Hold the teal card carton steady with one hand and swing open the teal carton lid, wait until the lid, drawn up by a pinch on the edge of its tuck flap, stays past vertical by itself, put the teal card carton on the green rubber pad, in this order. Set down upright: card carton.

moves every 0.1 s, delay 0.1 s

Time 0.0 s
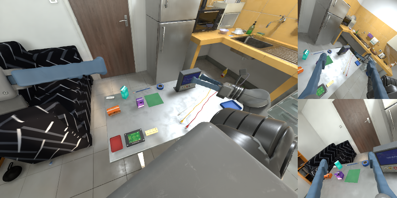C548 R567585368428507569567535566124e597627255 L465534308561529574577457453124e372578244

hold
R497501501 L499502502
R493503502500499499500 L498506505499500499492
R485507504500498497500 L495513512497499497500
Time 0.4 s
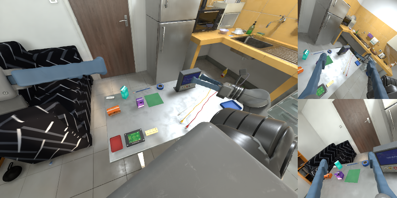C548 R566586368428507569567535566124e597627255 L465535309561529574577457453124e372579244

R476511506500496495495 L492522519495499495482
R463517509499495492500 L489532528493499493500
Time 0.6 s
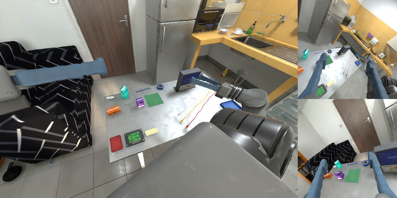C548 R564587369428508568567534566120e597627256 L464537311561529574577455454110e373582243

R452522511499493490497 L486541536491498491489
R444526513499492489500 L483548543489498489500
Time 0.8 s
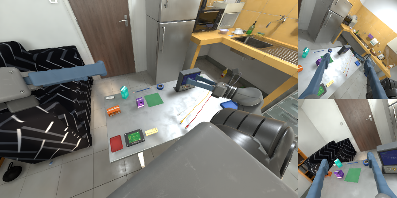C548 R555591371425513565566530569116e598627258 L462544317562530572574448458095e375588241

R439528514499491488497 L482552546488497488490
R437529515499491487500e505499533 L481554547488497488500
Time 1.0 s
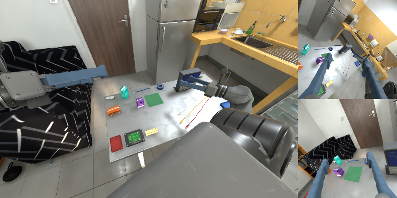C548 R545596373423518561564526572113e599626262 L459552325564530571570440462085e378595239

R435529515499491487500e504499539 L481554548488497488489
R435530515499491487500e503498544 L480554548488497488500
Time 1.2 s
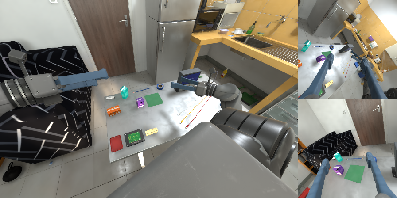C548 R537599375422523558562523575113e599626268 L456559331564531570568434467079e381600238

R435530515499490487495e501496549 L480554548487497488490
R436530515499490486500e498495553 L480555548487497488500
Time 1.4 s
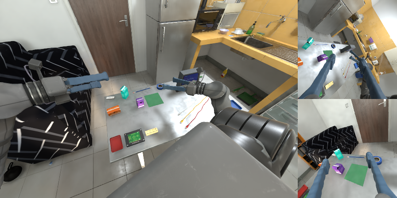C548 R526604378421529553560519578109e600626276 L453568339566531568563427472068e384604238

R436530515499490486497 L480554549488497489489
R436530515499491486500 L480554549488497489500
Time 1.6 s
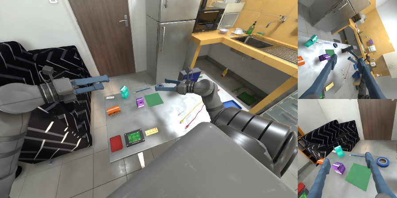C548 R512611381420537547555514582105e599625285 L449580349568531566556420481052e388607239

R436530516499491487497 L481554548488497489490
R436530516499491487500 L481554548487497488500e523506523
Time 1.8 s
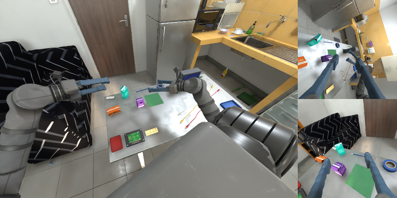C548 R504614383421542544552511585102e597624295 L446587356569532565552416485047e391608242

R437530516499491487497 L480554548488497488490
R438529515499491487500e463493556 L480552548488497488500
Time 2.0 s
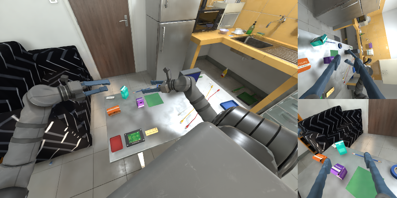C548 R490621386422550538547507588099e592623305 L442598366571531563545411494032e395609247

R440528515499491487500e458493552 L481551547488496489494
R445525514499492488500 L483546542489497490500
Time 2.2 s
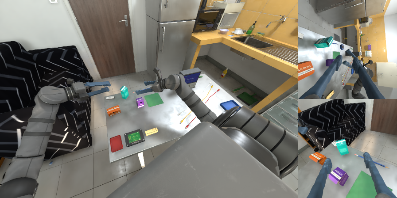C548 R482625388424554535544504590099e585622314 L440605372572530562540408499028e399608253

R453521512499493490500 L485539537491497492500
R465516509500495493500 L488529528493498494500
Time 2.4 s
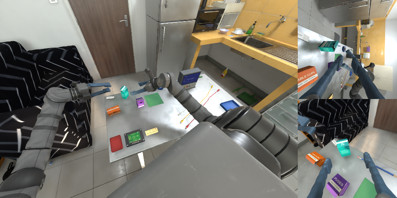C548 R473629390426560531540502592099e578621321 L437613379573530561534406506026e402605259

R476511506500497495497 L492519520495498496500
R486506503500498497500 L495511512
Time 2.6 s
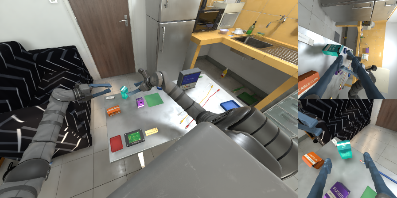C548 R467632392428563529537501593099e574620324 L435618384574529561530405510026e404602263

L498505506498499500497
L499502502499499500500
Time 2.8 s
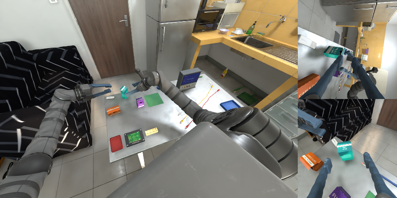C548 R465633392428564528536500593096e573619325 L434620385574529561529405511026e405600265

R499500500
hold
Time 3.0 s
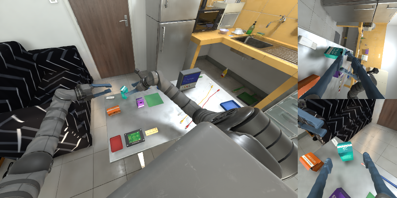C548 R465633392429564528536500593096e573619325 L434620386574530561529405512026e405600265

hold
hold
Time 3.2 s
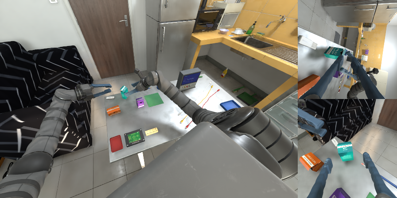C548 R464633392429564528536500593096e572619326 L434620386573530561529405512023e405600265

hold
R498503501500500500497
R494508502500500500490
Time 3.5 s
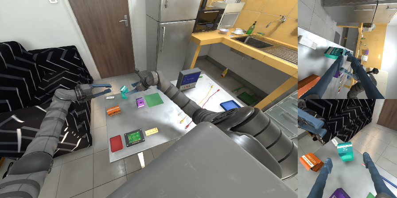C548 R464633392429564528536500593096e572619325 L434620386573530561529405512023e405601265

R488515504
R482521505500501500482
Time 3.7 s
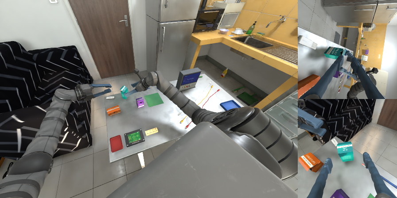C548 R463635393429564528536500593096e571620325 L434620386573530561529405512023e405601265

R479524506
R480525505500501500476
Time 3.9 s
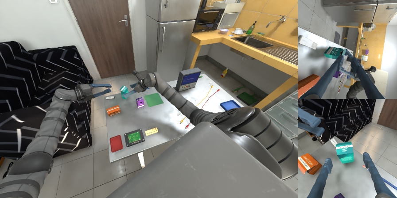C548 R458640394429564528536500593096e567621325 L434620386573530561529405512023e405601265

R483522506
R486518505500500500481e483507496
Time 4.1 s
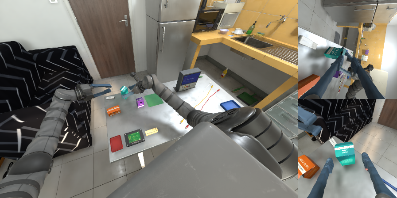C548 R456643395429564528537500593072e564622325 L434620386573530561529405512023e405601265

R490513504
R494508503
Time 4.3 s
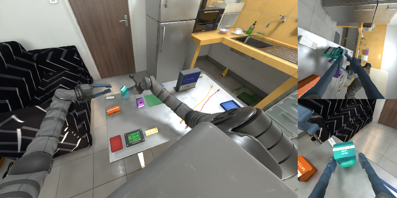C548 R454646396429564528536500593070e561623324 L434620386573530561529405512023e405601265

R497504501
hold
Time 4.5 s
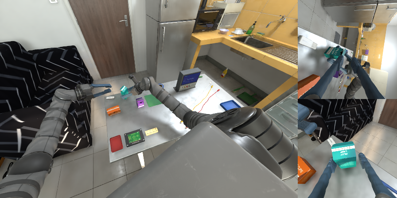C548 R453646396429564528536500593070e561624324 L434620386573530561529405512023e405601265

hold
R500501500500501500478
hold
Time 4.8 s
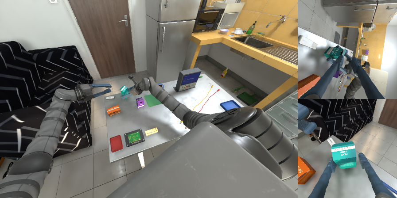C548 R453647396429564528537500593070e561624324 L434620386573530561529405512023e405601265

hold
R500500500500500500500
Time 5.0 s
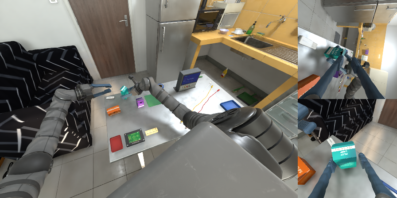C548 R453647396429564528537500593070e560624323 L434620386573530561529405512023e405601265

hold
hold
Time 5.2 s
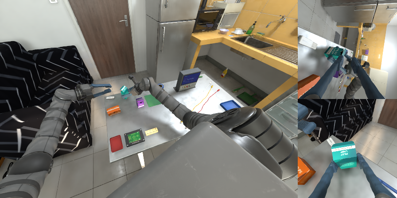C548 R453647396429564528537500593051e560624323 L434620386573530561529405512023e405601265

hold
R500500500500500500496
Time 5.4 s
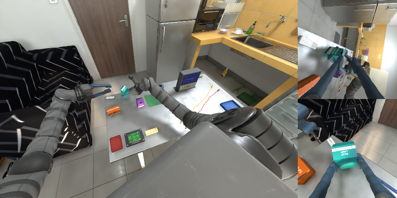C548 R453647396429564528537500593051e560624324 L434620386573530561529405512023e405601265

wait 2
R500498500
R500496500500498500500
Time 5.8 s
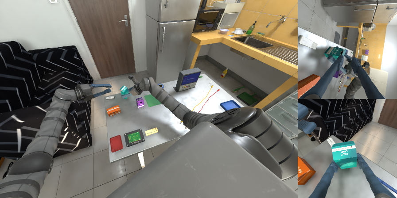C548 R453647396429564528537500593051e560624324 L434620386573530561529405512023e405601265

R500494500500494500500
R500494500500488500500
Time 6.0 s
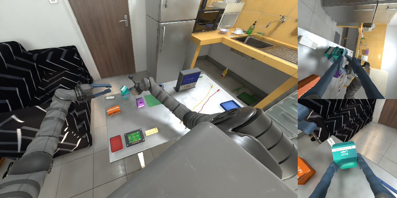C548 R453646396428564528536500593051e561623325 L434620386573530561529405512023e405601265

R500495500500480500500 L502502502
R500496500500473500500 L504504503
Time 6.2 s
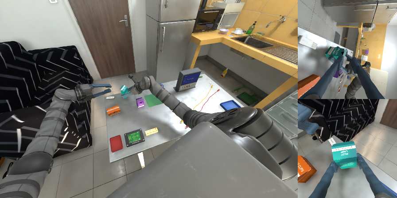C548 R453645396427564522529500596051e561621328 L434620386573530561529405512023e405600265

R501498499499469500500 L508508507
R501498499499467500500 L512511510500500501497
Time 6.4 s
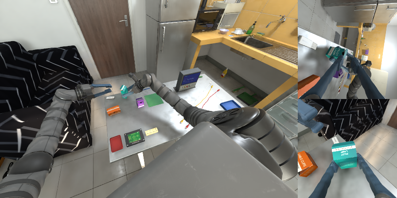C548 R453645396424565510513500599051e561616333 L435621386573530561529405512023e406600266

R501499499500468500500e478468532 L516514513
R501500500500471500500 L517516515
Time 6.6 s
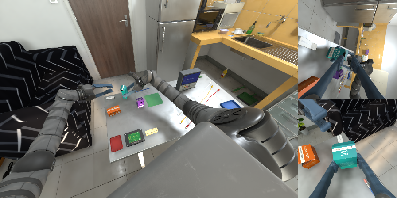C548 R453645396424565495494500600051e558610339 L437623388573530561529405512023e409599268

R500503500500478500500 L517516514
R500505500500485500500 L516515513500499500500
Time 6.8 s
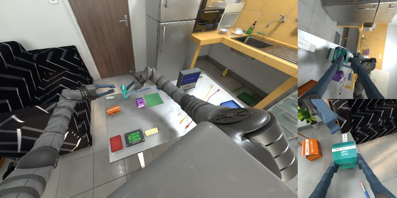C548 R453645396426564480475500597051e554606343 L441627391574530561529405512020e412598271

R500506500 L512512510
R500506500 L508508508
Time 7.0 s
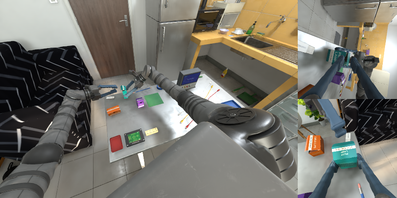C548 R453646396427564476469501595051e551603345 L443628393573530561529405512020e415596273

L504504505
hold
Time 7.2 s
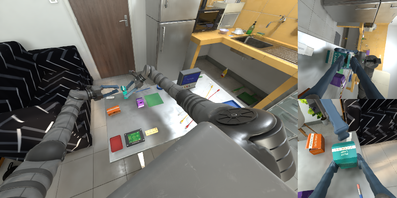C548 R453647396427564475468500595051e551603345 L444630394573530561529405512020e416595274

hold
hold
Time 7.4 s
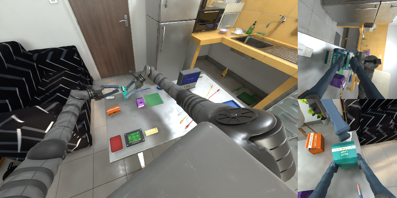C548 R453647396427564475468500595051e551604345 L444630394573530561529405512020e416595274

L505501502
L510501504500501500500
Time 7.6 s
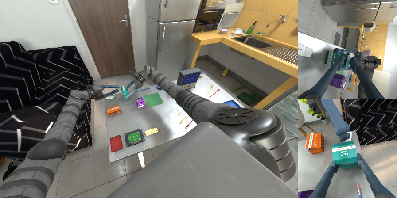C548 R453647396427564475468500595051e551604345 L444630395573530561529405512020e416595275

L513500505
L511498504
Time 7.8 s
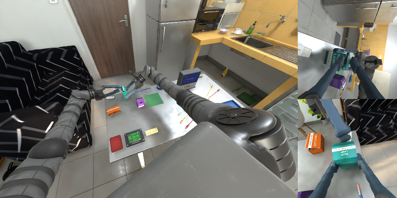C548 R453647396427564476468500595051e551604345 L447630395573530561529405512020e418594276

L507496503
L505493502
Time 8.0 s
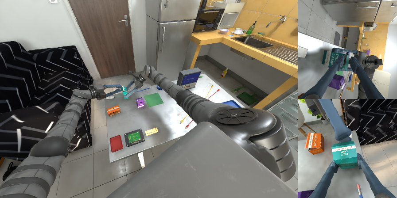C548 R453647396427564476468500595051e551604345 L448629396574530561529405512020e418594276

L505492502
L506492502
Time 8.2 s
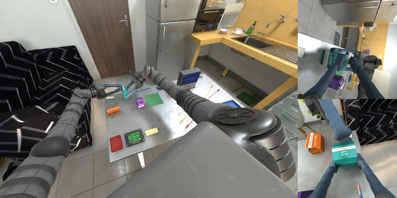C548 R453647396427564476468500595051e551604345 L449628396574530561529405512020e418594276

L506495502
L507497502
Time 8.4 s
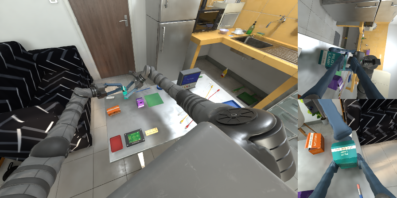C548 R453647396427564476468500595051e551604345 L450627397573530561529405512020e418594276

hold
L503500501
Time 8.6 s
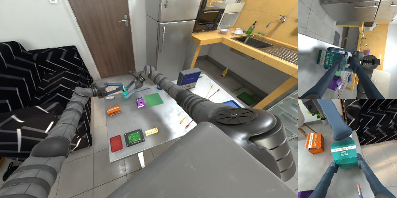C548 R453647396427564476468500595051e551604345 L451627397574530561529405512020e419594276

hold
L500500500500500500480
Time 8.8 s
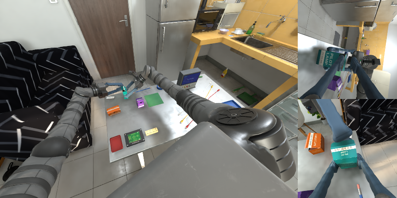C548 R453647396427564476468500595051e551604345 L451627397574530561529405512020e419594276

L500500500
hold
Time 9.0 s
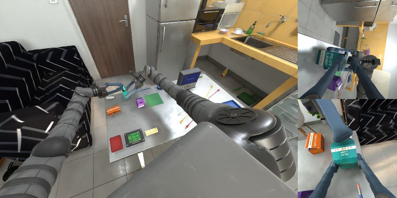C548 R453647396427564476468500595051e551604345 L451627397574530561529405512013e419594276

hold
hold
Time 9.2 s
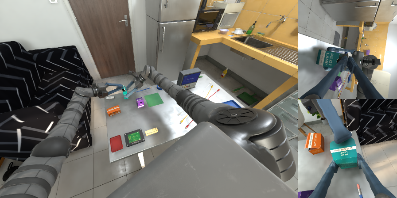C548 R453647396427564476468500595051e551604345 L451627397573530561529405512000e419594276

hold
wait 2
L502499500499500503500
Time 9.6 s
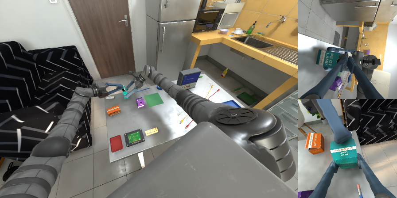C548 R453647396427564476468500595051e551604345 L451627397573530561529405512000e419594276

L504497501497500507500
L506496502496500512500
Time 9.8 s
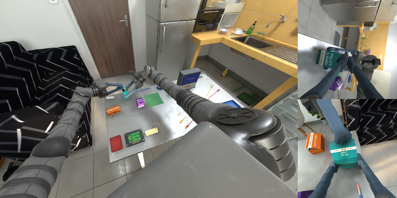C548 R453647396427564476468500595051e551604345 L452627397572533561532406513000e419595276

L508496503495500515500
L509497503494501517500
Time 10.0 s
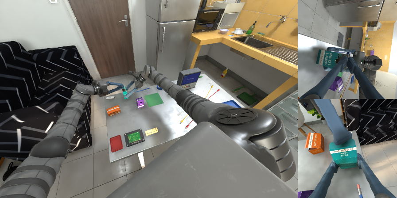C548 R453647396427564476468500595051e551604345 L453626398569541560540410515000e417594276

L510498503494501518500
L510499503494501518500
